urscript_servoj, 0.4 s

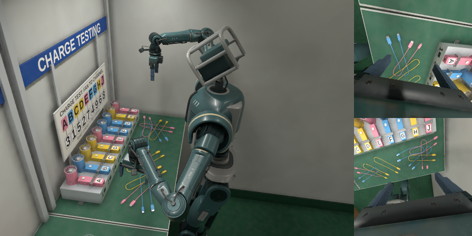R joints -12 132 26 105 -48 87 -152, 386 -324 450, 0 0 -100, 0 -100 0, 110. L joints 29 58 -34 130 63 -99 137, 363 250 181, 13 -6 -99, 99 -9 14, 110. Torso joints 479. Base. Camera 116 1105 1068, 7 -84 -53, -99 -12 6
servoj([-0.2162, 2.3105, 0.4475, 1.8291, -0.8393, 1.5172, -2.6509]) # right
rq_move(0) # right
servoj([0.5043, 1.0106, -0.6000, 2.2646, 1.1042, -1.7260, 2.3922]) # left
rq_move(0) # left
set_torso([0.479])
set_base([0.000, 0.000, 0.0000])

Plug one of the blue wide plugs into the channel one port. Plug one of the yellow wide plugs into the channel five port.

servoj([-0.2169, 2.3098, 0.4469, 1.8311, -0.8405, 1.5153, -2.6499]) # right
servoj([0.4685, 1.0153, -0.5701, 2.2795, 1.1677, -1.8462, 2.5092]) # left
set_base([0.000, 0.000, 0.0001])
